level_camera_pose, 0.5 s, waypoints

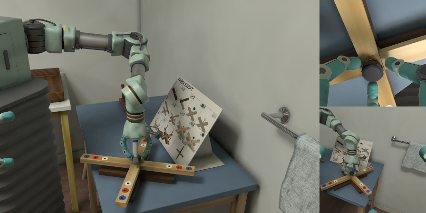R -324 309 558, 79 7 61, 54 39 -74, 142, tips 0 -82 147, 71 41 147, -71 41 147. L -70 611 906, 1 100 0, 4 0 -100, 42, tips 0 29 146, 25 -14 146, -25 -14 147. Base. Camera 1477, 1 42 91, 100 -2 0
R419577390579507561554539426142t500500500i500500500m500500500 L482653477501600500504500400042t500500500i500500500m500500500 B500500500

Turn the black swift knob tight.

R419577389 L482653477500600500511500401025t500494498i494503498m508504497 B500501500
